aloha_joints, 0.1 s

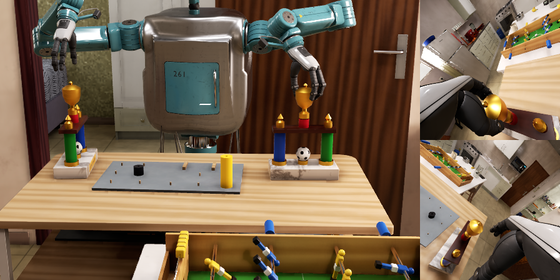R joints 85 69 -41 122 76 -98 44, 462 -328 317, 0 0 -100, 100 0 0, 96, tips 15 -12 123, 21 106 124, 4 106 125. L joints 142 66 -126 114 70 -92 98, 489 414 249, 0 0 -100, -57 -82 0, 48, tips 14 -16 124, 24 -78 125, 6 -78 125. Torso joints 266. Base. Camera 2275 472 617, -94 -18 -27, -19 98 -1
[2.482, 1.148, -2.201, 1.997, 1.224, -1.611, 1.710, 0.50, 0.014, -0.016, 0.124, 0.024, -0.078, 0.125, 0.006, -0.078, 0.125, 1.478, 1.210, -0.709, 2.125, 1.330, -1.712, 0.768, 1.00, 0.015, -0.012, 0.123, 0.021, 0.106, 0.124, 0.004, 0.106, 0.125, 0.266, 0.000, 0.000, 0.000]

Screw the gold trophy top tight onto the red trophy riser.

[2.446, 1.351, -2.093, 2.040, 1.209, -1.371, 1.122, 0.34, 0.017, -0.031, 0.122, 0.023, -0.069, 0.124, 0.006, -0.070, 0.124, 1.475, 1.213, -0.709, 2.124, 1.329, -1.708, 0.765, 1.00, 0.015, -0.012, 0.123, 0.021, 0.106, 0.124, 0.004, 0.106, 0.125, 0.266, 0.000, 0.000, 0.000]
